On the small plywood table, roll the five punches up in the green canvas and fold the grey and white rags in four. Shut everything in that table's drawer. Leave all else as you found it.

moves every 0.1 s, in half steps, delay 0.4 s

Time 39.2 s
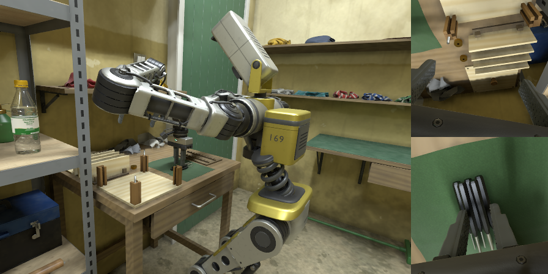C513 R473594503500600500421500562028e521521554 L435544466465590525418483445110e448510382

hold
hold
R500490500
R502478498
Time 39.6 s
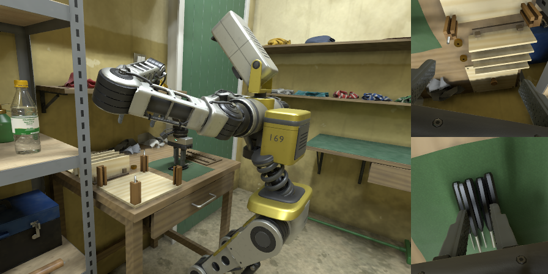C513 R473594503500600500421500562028e521521554 L435544466465590525418483445110e448510382

R508472497
R519474492
R538482479
R555494467e506482503
R564500462
R566502464
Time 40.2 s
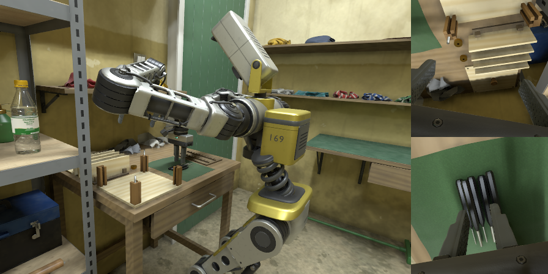C513 R475589502500600500421500562028e522518554 L435544466465590525418483445110e448510382

R557510467
R547520474500498498500
R530532483
R513540493
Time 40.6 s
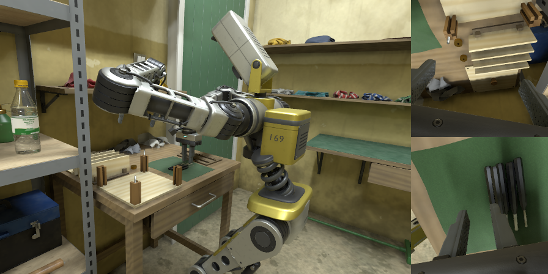C513 R486588495500600500421500562028e523515555 L435544466465590525418483445110e448510382

R502538498
R500528500
R500514500
hold
